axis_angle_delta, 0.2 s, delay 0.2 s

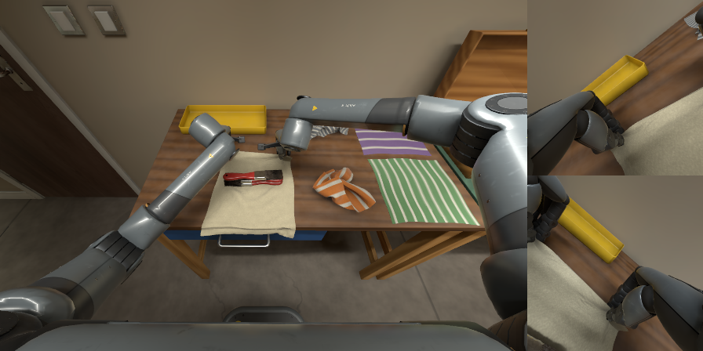R 641 -61 887, 8 0 -100, 100 4 8, 0, tips 16 36 124, 24 48 124, 6 48 125, -13 48 121. L 663 136 886, 8 0 -100, -100 -3 -8, 0, tips 15 -35 124, 24 -47 124, 6 -48 125, -13 -48 121. Base. Head 0 52. Camera 125 0 1416, 62 0 -79, 0 -100 0

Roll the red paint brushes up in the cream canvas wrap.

right position: 2.1 -0.1 0.0; rotation: 0.00 -0.90 -0.43 1.4; gripper: 0.0; thumb: 0.5 3.3 -1.5; index: -0.1 -1.6 -0.8; middle: 0.0 -1.0 -0.5; ring: -0.1 0.0 0.0
left position: 2.4 -0.2 0.1; rotation: -0.02 -0.93 -0.37 1.3; thumb: 0.5 -3.2 -1.5; index: -0.1 1.6 -0.8; middle: 0.0 0.8 -0.5; ring: -0.1 0.0 0.0
base: 0.0 0.0 0.0
head: 0.1 -0.1
